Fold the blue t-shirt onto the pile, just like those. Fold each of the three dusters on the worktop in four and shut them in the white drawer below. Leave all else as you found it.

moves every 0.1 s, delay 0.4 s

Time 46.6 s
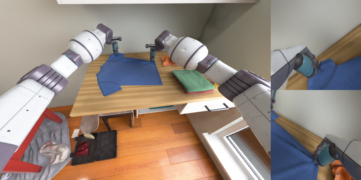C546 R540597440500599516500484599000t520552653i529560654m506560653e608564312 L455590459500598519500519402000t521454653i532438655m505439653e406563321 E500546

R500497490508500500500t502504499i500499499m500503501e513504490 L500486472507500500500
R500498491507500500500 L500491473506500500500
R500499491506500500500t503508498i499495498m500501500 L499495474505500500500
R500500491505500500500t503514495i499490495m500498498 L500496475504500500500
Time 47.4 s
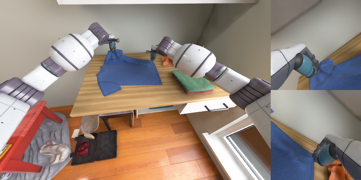C546 R540592433501593537500463593000t520553653i530564655m506562653e618568305 L456576439499592540500540408000t521454653i532438655m505439653e384569308 E500546

L500500490501500500500
Rt501500500
hold
R500501500
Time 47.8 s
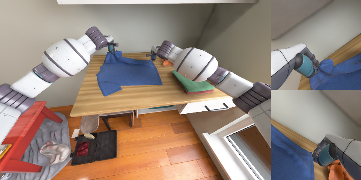C546 R540592430501591542500458591000t520553652i531565654m506563653e621570302 L455575429499589546500546411000t521454653i532438655m505439653e377571303 E500546

hold
Rm500499500
hold
hold
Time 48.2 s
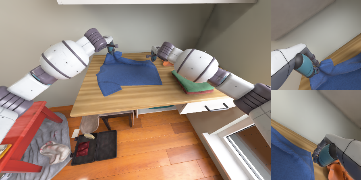C546 R540592429501590544500456590000t520552652i530565655m506564654e622571301 L455575427499588547500547412000t521454653i532438655m505439653e376572301 E500546

R500500500
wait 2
R498500503498499500500t501495501i500505501m500505501
R496500506495497500500t501482501i501515502m500512501
R494499509492496500500t501474501i501524501m500526501
R493499510490496500500t500475500i500524499m500520500
R491500511489495499500m500514499
R491501511489494499500t500494499m500508499
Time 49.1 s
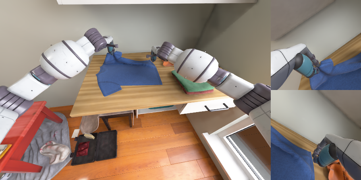C546 R540592429501590543500457590000t520550652i530566655m506564654e621571302 L455575427499589547500547411000t521454653i532438655m505439653e376572301 E500546

R492502512489494499500
R493502512489495499500e481485516
R492505511489495499500t500500501i499500500e479488515
R492509510490495499500t501500501i499499500e479491513
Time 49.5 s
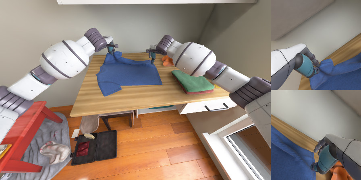C546 R537592433499595530494470595048t521522653i531593655m506589655e616566307 L455575427499589546500546411000t521454653i532438655m505439653e376572301 E500546

R493513508491495499500
R495514507493496499500
R497510505496498499500
hold
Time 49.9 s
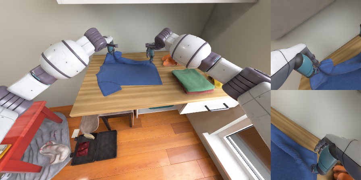C546 R534593437498599514486486598053t521521653i530595655m506594654e608560313 L455575426499589546500546411000t521454653i532438655m505439653e376572301 E500546

hold
R500499499500500500500
hold
hold
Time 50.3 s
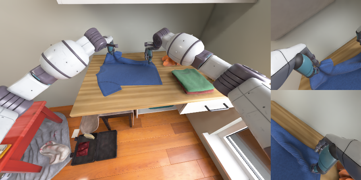C546 R532599439499600504480496598052t521521653i530594655m506594654e601559317 L455575426499589546500546411000t521454653i532438655m505439653e376572301 E500546

hold
R500501500
R500502500
R500504500
R500504500
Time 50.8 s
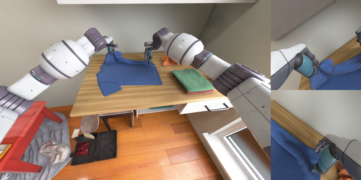C546 R532599439499600503480497598052t521521653i530594655m506594654e601559317 L455575426499589546500546411000t521454653i532438655m505439653e376572301 E500546

R500504500
R500504500
R500505500
R500505500
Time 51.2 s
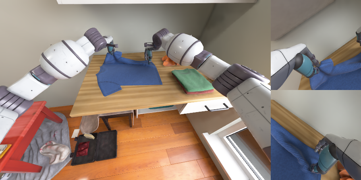C546 R532600440499600503480496598052t521521653i530594655m506594654e601559317 L455575427499589546500546411000t521454653i532438655m505439653e376572301 E500546

hold
hold
Rt500501500i500499500
R500504500t500504500i500495500m500497501
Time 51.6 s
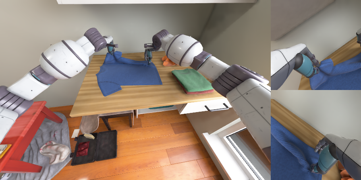C546 R532601440499600503480496598052t521521653i530594655m506594654e601560317 L455575427499589547500547411000t521454653i532438655m505439653e376572301 E500546

Rt500505500i500494500m500496501
R501505499t500505500i500494500m500495500
R501505499t500505500i500494500m500494500
R501505499t500505500i500494500m500494500
R501505499t500505500i500494500m500494500
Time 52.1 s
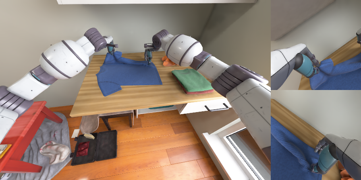C546 R532601440499600503480497598049t521522653i530591655m506593655e600560317 L455575427499589547500547411000t521454653i532438655m505439653e376572302 E500546

R501505499t500506500i500494500m500494500
R501505499t500506500i500494500m500494500
R501505499t500506500i500493500m500494500
Rt500507500i500493500m500494500
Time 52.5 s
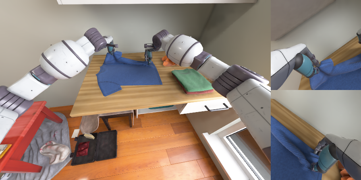C546 R532601439499600503480497598038t521526654i530583655m506585655e601561317 L455575427499588547500547412000t521454653i532438655m505439653e376572302 E500546

R501505499t500507499i500493499m500494499
Rt500507499i500493499m500494499
R501505499t500507500i500494500m500494500
R501505499i500495500
